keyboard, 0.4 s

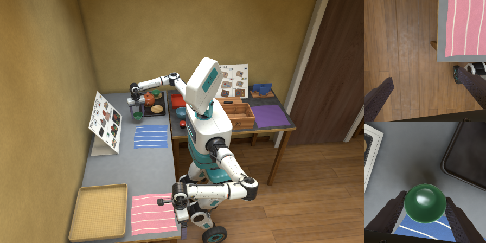R -346 1356 1649, -1 100 0, 93 1 36, 74. L -7 1206 657, 0 100 0, -25 0 97, 128. Base. Camera 2227, 0 65 76, 100 0 0

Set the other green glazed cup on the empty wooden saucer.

R> d68 r9 w68 x12
